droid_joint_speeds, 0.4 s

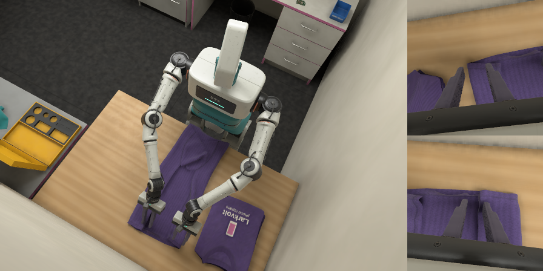R joints 81 -1 -117 38 -101 37 -122, 731 -37 833, 57 10 -82, 0 -99 -12, 32. L joints 86 12 -112 47 -97 48 -136, 727 146 872, 48 0 -88, 0 -100 0, 44. Torso joints 396. Base. Camera 865 214 2456, -39 -13 -91, -47 88 8

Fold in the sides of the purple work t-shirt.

[0.14, 0.13, 0.00, 0.26, -0.01, 0.07, 0.09, 0.75, 0.00, 0.00, 0.00, 0.00, 0.00, 0.00, 0.00, 0.65, 0.000, 0.000, 0.000, 0.000]
